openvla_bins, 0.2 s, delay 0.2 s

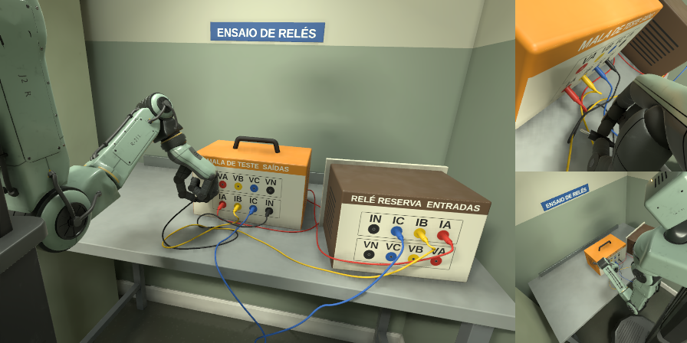R -168 85 791, -18 95 27, 98 17 5, 0, tips 22 43 128, 25 66 131, 8 54 76, -14 51 67. Base. Camera 1271, 4 -95 -31

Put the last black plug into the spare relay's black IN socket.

160 130 108 127 134 129 0 128 128 128 128 128 128 128 128 128 128 128 128 128 128 128
